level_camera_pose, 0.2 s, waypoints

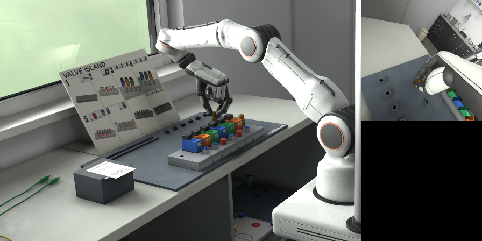R 75 595 2038, 1 100 0, 99 -1 -15, 7, tips 22 50 177, 34 77 178, 9 81 178, -14 58 84, -30 58 76. Base. Camera 656, -2 29 96, 100 8 0
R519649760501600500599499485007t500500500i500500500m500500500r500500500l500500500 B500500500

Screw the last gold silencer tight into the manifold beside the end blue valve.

R519644760501600500599499485000t500511496i499496498m500493497r499501497l500501498
